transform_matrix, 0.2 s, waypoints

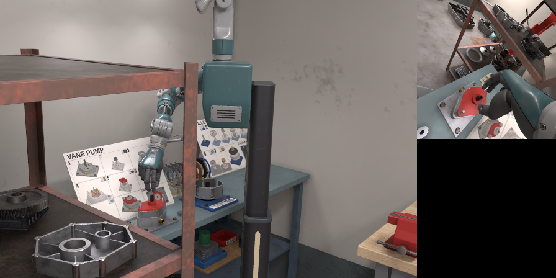R 287 7 147, 2 1 -100, 23 97 2, 36, tips 15 21 124, 24 72 126, 6 72 125, -10 40 66, -21 39 59. Base. Camera 49 1605 706, 3 -97 -23, -100 -3 3
matrix: -0.972 0.234 0.024 0.287 0.235 0.972 0.013 0.007 -0.021 0.019 -1.000 0.147; gripper: 0.036; thumb: 0.015 0.021 0.124; index: 0.024 0.072 0.126; middle: 0.006 0.072 0.125; ring: -0.010 0.040 0.066; little: -0.021 0.039 0.059
base: 0.000 0.000 0.000

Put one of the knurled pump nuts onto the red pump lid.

matrix: -0.997 0.071 0.013 0.271 0.071 0.997 0.009 -0.010 -0.012 0.010 -1.000 0.158; middle: 0.006 0.073 0.125; ring: -0.010 0.040 0.065
